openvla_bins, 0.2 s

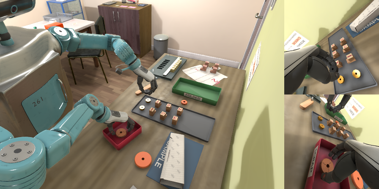R -94 159 754, 3 78 63, 94 -24 25, 54, tips 15 12 124, 24 81 125, 7 81 125. L 23 -16 850, 3 78 63, -97 -13 21, 19, tips 15 -30 124, 24 -63 125, 6 -64 125. Base. Camera 623, -3 -78 -63

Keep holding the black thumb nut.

129 111 111 128 128 128 143 128 128 128 128 128 128 128 128 128 128 128 128 128 128 128 11 128 128 128 128 128 128 128 128 128 128 128 128
